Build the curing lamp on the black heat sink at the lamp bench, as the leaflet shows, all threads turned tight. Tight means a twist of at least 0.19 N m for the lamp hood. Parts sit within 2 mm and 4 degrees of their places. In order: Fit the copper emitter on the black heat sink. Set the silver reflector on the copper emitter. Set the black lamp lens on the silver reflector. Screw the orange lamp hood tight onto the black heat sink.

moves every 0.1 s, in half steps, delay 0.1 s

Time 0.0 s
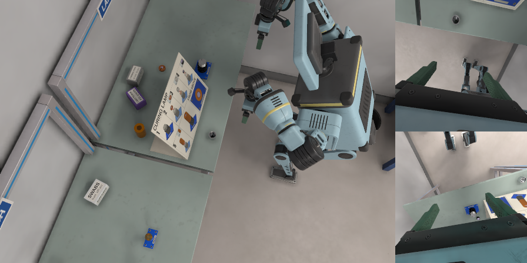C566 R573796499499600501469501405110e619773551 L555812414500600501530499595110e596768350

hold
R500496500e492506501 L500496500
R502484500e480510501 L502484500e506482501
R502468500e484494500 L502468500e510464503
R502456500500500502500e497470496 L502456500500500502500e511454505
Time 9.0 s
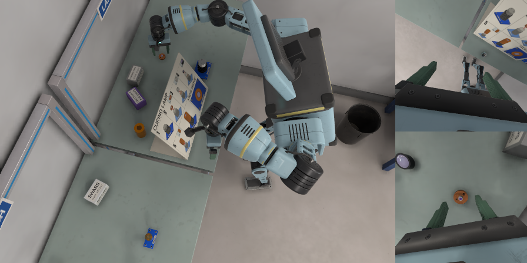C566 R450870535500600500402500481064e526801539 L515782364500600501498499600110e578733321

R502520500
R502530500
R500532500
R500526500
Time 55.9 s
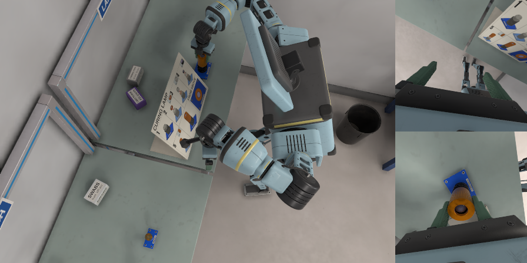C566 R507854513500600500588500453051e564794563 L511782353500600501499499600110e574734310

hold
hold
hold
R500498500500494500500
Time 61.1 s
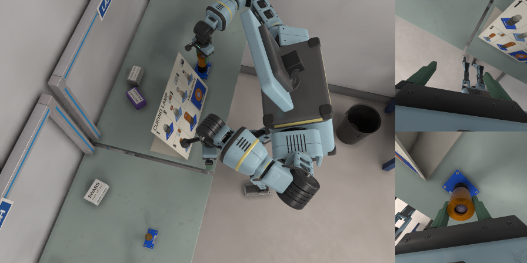C566 R507855513500600500439500580051e565793563 L511782353500600501499499600110e574734310

R496500501498602500500
R496500501498604500500
R496500501498604500500e500496500
R496500501498602500500
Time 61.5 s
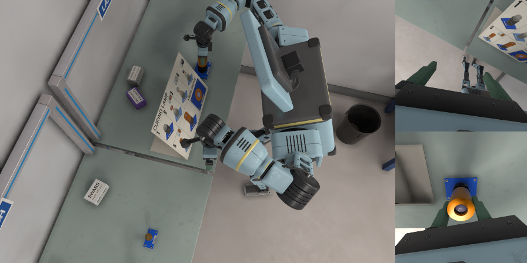C566 R507855513500600501513499599051e564794563 L512782353499600501499499600110e574734310

R496500501498602500500
R495500503498604500500
R497500504498604500500e502496500
R497500504498602500500
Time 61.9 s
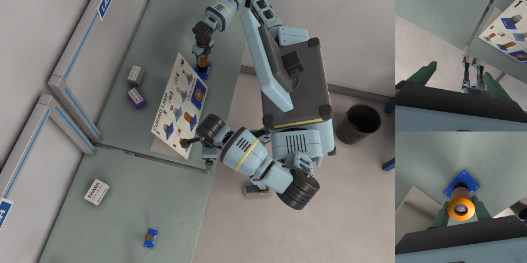C566 R507855512500600501579500561051e564794563 L512782353500600501499499600110e574734310

R497500504498604500500
R497500504498604500500
R497500504498604500500
R499500504500596500500e502494500
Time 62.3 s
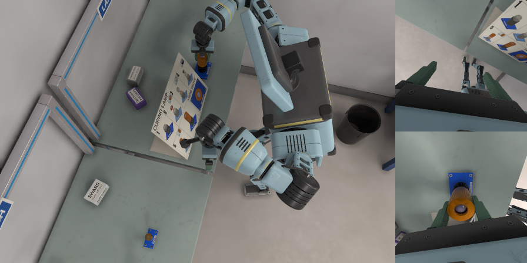C566 R507855512500600500599500487051e564794563 L511782353500600501499499600110e574734310

R499500504500560500500
hold
hold
hold
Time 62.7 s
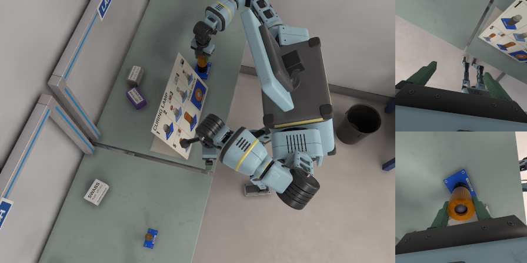C566 R507855512500600500588500453051e564793563 L511782353500600501499499600110e574733310

R499500504500500500513
hold
hold
hold
R500498500500492500500
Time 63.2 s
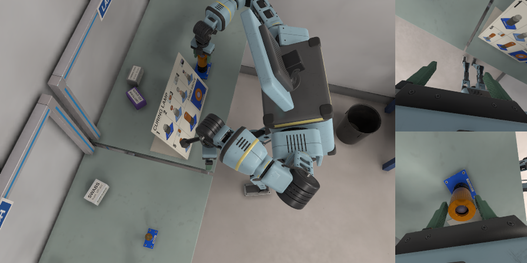C566 R507855513500600500588500452064e564793563 L511782354500600500499500600110e574733310

R500498500500456500500
R500500500500418500500
R500502500500400500500
R500500500500398502500
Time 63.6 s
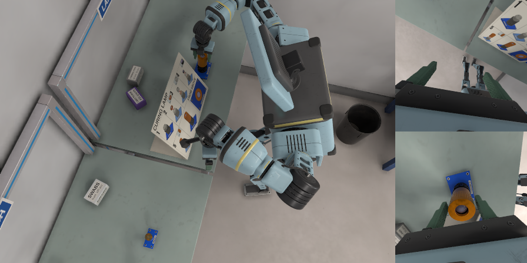C566 R507854513500600500597500474064e564793563 L511782353500600501499499600110e574733310

R500500500500398502500e500496500
R500500500500398500500
R500498500500396500500
R500498500500396502500
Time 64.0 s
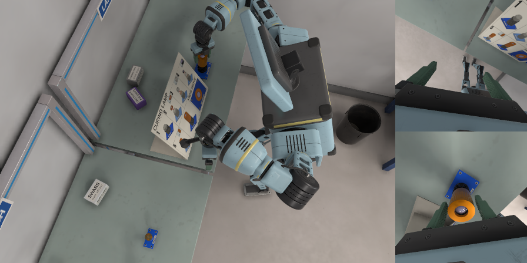C566 R507855513500600500582500557064e564793563 L511782353500600501499499600110e574734310

R502502500500398502500
R500500500500398502500e502496500
R500500500502398500500
R500500500502398500500
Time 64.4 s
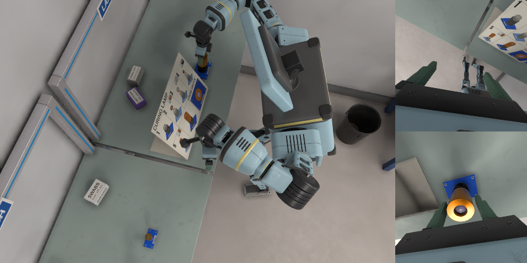C566 R507855513500600500517500599064e565794563 L511782354500600501499499600110e574734310

R500502500500398500500
R500500500500398502500e502496500
R500500500500396502500
R500500500500396500500
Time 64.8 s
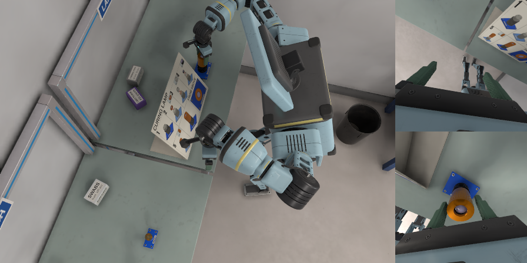C566 R507855513500600500443500582064e564794563 L511782354500600500499500600110e574733310

R500500500500398500500
R500500500500398500500
R500500500500398500500e502496502
R500500500500398502500
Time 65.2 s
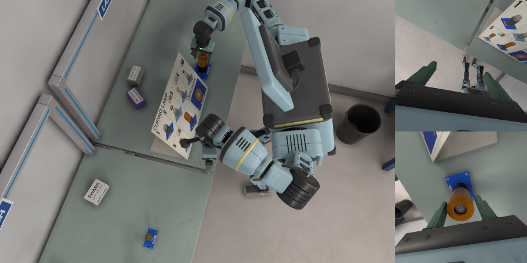C566 R507855513500600500402500517064e564794563 L511782353500600500499500600110e574733310

R500498500500398502500
R500500500500396500500
R500500500500396500500e500496500
R500500500502406500500
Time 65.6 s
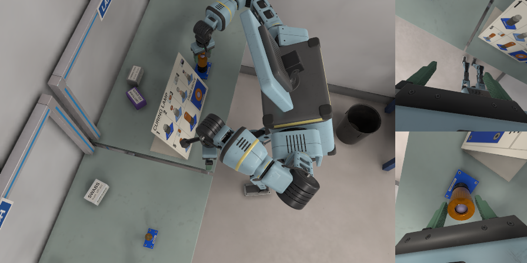C566 R507855513500600500418500443064e564794563 L511782354499600501499499600110e574734310

R500500500502442500500
R500502500500480500500
hold
hold
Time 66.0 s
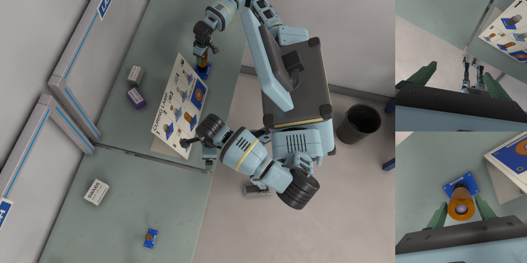C566 R507855513500600500452500412064e564794563 L511782353500600501499499600110e574733310

R500500500500500500481
hold
hold
hold
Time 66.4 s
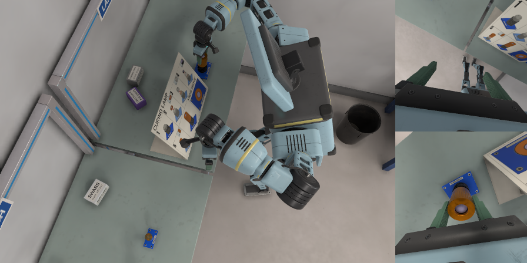C566 R507855513500600500452500412051e564794563 L511782353500600501499499600110e574733310

hold
R500500500500500500491
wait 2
R500500500500544500500
R500500500500588500500
R500500500498602500500e502496500
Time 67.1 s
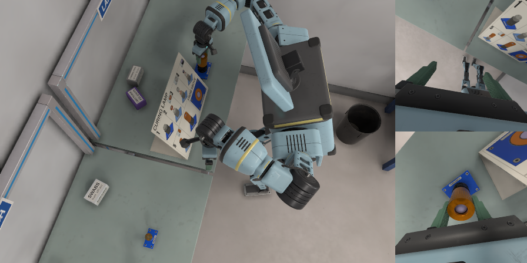C566 R507855513500600500433500426051e564794563 L511782354500600501499499600110e574733310

R500500500498602500500
R500500500498602500500
R500500500498602500500
R500500500498602500500
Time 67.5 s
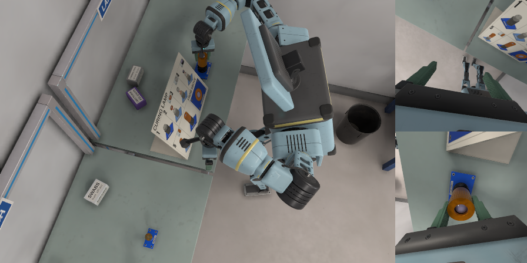C566 R507855513500600500400500494051e564794563 L511782353500600501499499600110e574733310

R498500500500604498500e500496502
R498500500500604498500
R498500500498602500500
R498500500498602500500
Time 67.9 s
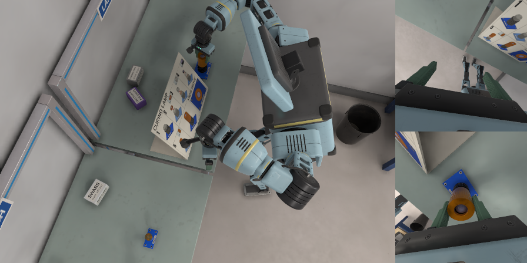C566 R507855513500600500419500559051e564794563 L512782353500600501499499600110e574734310

R498500500498602498500e500494500
R498500502498604498500
R498500502498604498500
R498500502498602498500
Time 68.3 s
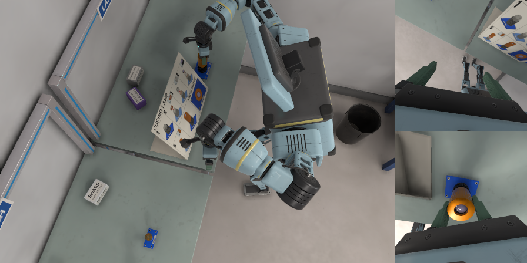C566 R507855513500600501494499600051e564793563 L512782353499600501499499600110e574733310

R498500502498602500500
R498500502498604500500e500496500
R498500502498604500500
R497500504498604500500
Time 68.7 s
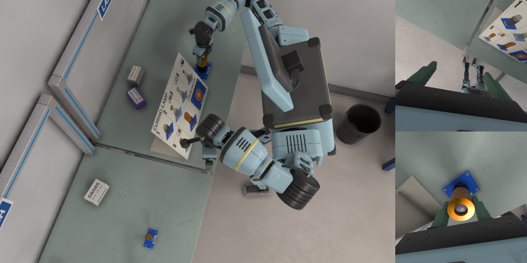C566 R507855512500600501566499575051e564794563 L511782353500600501499499600110e574733310

R497500504498602500500
R497500504498602500500e502496500
R497500504498604500500
R497500504500604500500
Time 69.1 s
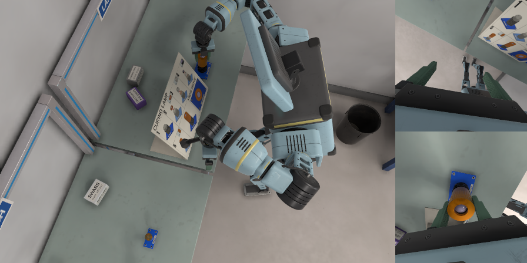C566 R507855512500600500600500507051e564793563 L511782353499600501499499600110e574734310

R499500504500596500500
R499500504500560500500
hold
R499500504500504500500
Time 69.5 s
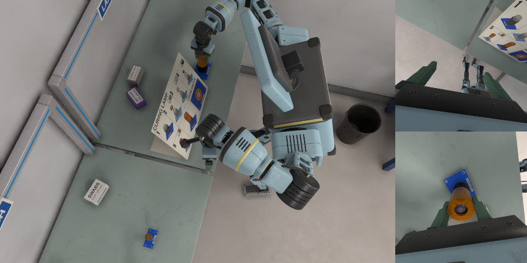C566 R507855512500600500588500453051e564794563 L511782353500600501499499600110e574733310

hold
hold
R499500504500498500513
hold
